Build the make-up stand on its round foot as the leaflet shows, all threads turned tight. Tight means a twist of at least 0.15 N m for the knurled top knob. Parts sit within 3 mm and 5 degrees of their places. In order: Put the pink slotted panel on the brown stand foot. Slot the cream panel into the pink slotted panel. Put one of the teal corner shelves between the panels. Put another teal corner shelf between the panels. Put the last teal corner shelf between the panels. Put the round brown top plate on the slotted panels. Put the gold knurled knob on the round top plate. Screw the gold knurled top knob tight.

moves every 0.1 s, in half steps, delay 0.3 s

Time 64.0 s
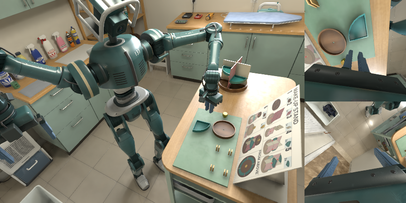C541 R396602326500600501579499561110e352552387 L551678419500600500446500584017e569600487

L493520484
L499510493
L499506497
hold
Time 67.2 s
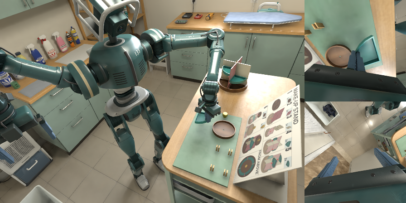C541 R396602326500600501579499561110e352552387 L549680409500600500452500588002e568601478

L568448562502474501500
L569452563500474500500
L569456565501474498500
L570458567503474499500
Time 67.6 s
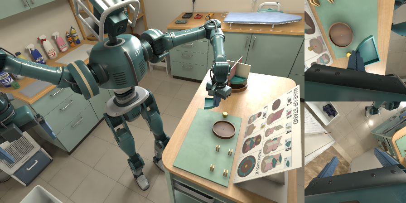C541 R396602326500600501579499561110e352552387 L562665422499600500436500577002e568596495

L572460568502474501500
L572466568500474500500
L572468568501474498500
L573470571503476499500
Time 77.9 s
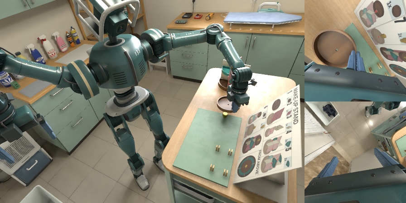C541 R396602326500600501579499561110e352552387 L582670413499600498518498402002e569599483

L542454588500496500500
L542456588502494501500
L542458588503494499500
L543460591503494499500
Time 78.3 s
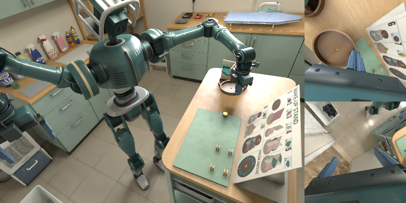C541 R396602326500600501579499561110e352552387 L591659433499600498522498402002e567597502

L543462591500494500500
L545466592500494500500
L544470594502494501500
L544476594502496501500
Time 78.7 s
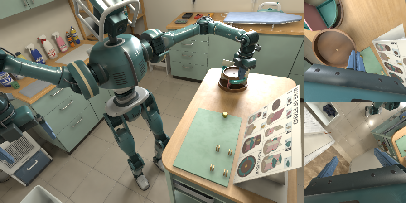C541 R396602326500600501579499561110e352552387 L600650453500600499526499404002e563598516

L544486594500496500500
L544498589501494498500
L533516567
L520530545
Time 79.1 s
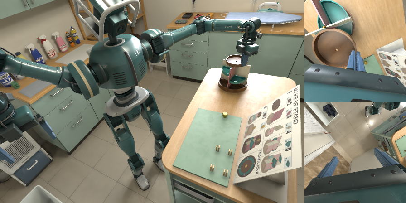C541 R396602326500600501579499561110e352552387 L611644477499600498530499405002e557602527

L512526524
L506516511
L503508503
L501504503
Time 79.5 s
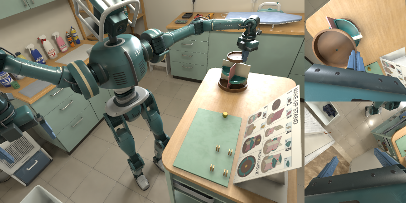C541 R396602326500600501579499561110e352552387 L616648488500600499532499405002e556603530

hold
hold
hold
L499508497
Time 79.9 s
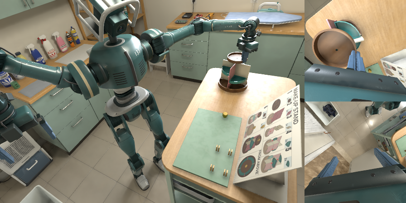C541 R396602326500600501579499561110e352552387 L617650489500600499532499405002e555604531

L499514497501498503500
L501514498
L501512498500500500500
L500514500
L499514502
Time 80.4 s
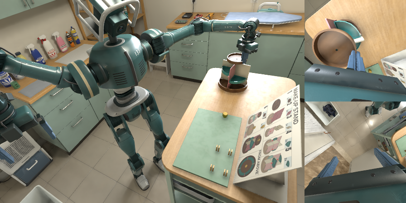C541 R396602326500600501579499561110e352552387 L617651488499600499533499405002e555604530

L500512500
L500512500
hold
hold
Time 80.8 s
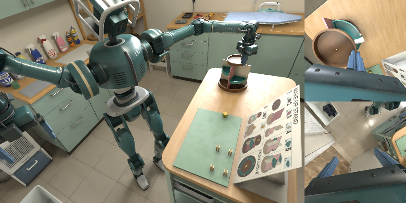C541 R396602326500600501579499561110e352552387 L617654488499600499533499405002e555604530

L500502500500500500515
hold
hold
hold
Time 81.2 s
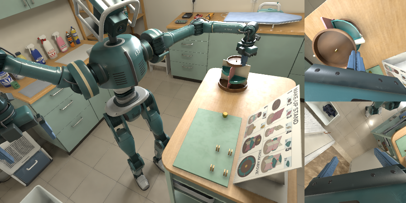C541 R396602326500600501579499561110e352552387 L617656488500600499533499405002e555604530

L500496500
L500482500
L499466497
L495458491
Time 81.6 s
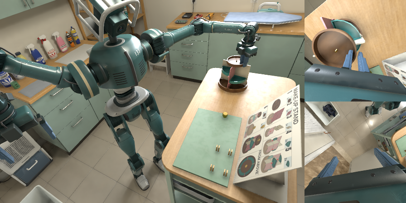C541 R396602326500600501579499561110e352552387 L617656488500600499533499405017e555604531

L490458483500498500500
L475476462500492500500
L461496441500484500500
L451516428500480500500
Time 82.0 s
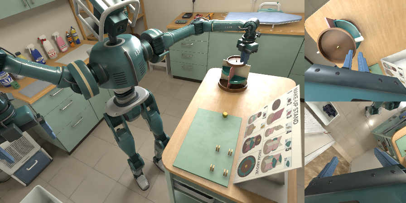C541 R396602326500600501579499561110e352552387 L616650487500600499533499405017e556604530

L448528421500478500529
L448536421499478502500
Re499500502 L448542421499478502500e515488474
L450546421500478500500
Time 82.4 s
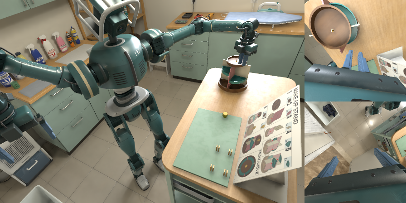C541 R396602326500600501579499561110e352552387 L609648476500600499542499409017e556603529

L451544424498476499500
L450550428499476502500
L452552426500478500500
L454556427498478499500
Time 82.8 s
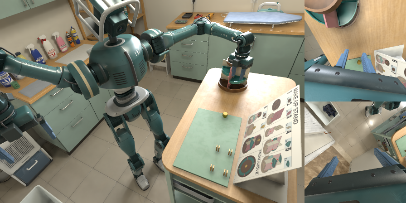C541 R396602326500600501579499561110e352552387 L597657458500600500557500418045e560601523

L454560432498478499500
L457564437500478500500e518498436
L463564442500480500500
L474554457498484499500
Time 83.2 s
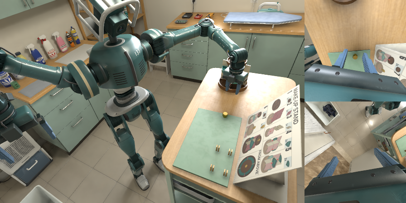C541 R396602326500600501579499561110e352552387 L585670440500600499572500431046e566600509

L484544476497490501500
L492528488
L496516494
L499508497
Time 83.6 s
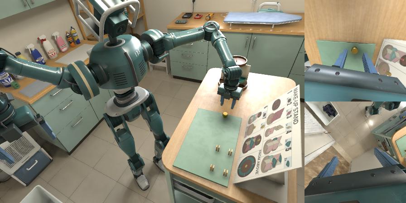C541 R396602326500600501579499561110e352552387 L578682429500600500581500441046e568601499

L500504500
hold
hold
hold
